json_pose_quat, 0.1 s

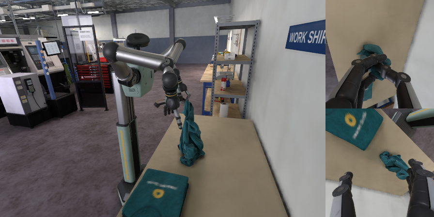R 472 -476 422, 3 23 -97, -62 77 16, 126, tips 0 -75 145, 23 74 147, 0 74 147, -23 74 147. L 465 -64 382, 39 0 -92, 92 1 39, 0, tips 0 -2 139, 23 6 140, 0 -17 148, -23 3 142. Base. Camera 686 -1312 822, -29 88 -36, 95 30 -3
{"right": {"position": [0.472, -0.476, 0.422], "rotation": [0.050, -0.324, 0.939, 0.105], "gripper": 0.126, "thumb": [0.000, -0.075, 0.145], "index": [0.023, 0.074, 0.147], "middle": [0.000, 0.074, 0.147], "ring": [-0.023, 0.074, 0.147]}, "left": {"position": [0.465, -0.064, 0.382], "rotation": [0.142, 0.689, 0.697, 0.140], "gripper": 0.000, "thumb": [0.000, -0.002, 0.139], "index": [0.023, 0.006, 0.140], "middle": [0.000, -0.017, 0.148], "ring": [-0.023, 0.003, 0.142]}, "base": [0.000, 0.000, 0.000]}

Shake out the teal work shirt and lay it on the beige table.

{"right": {"position": [0.477, -0.471, 0.424], "rotation": [0.064, -0.361, 0.922, 0.122]}, "left": {"position": [0.478, -0.047, 0.426], "rotation": [0.168, 0.683, 0.691, 0.166], "thumb": [0.000, -0.018, 0.128], "middle": [0.000, 0.008, 0.138], "ring": [-0.023, 0.008, 0.139]}}
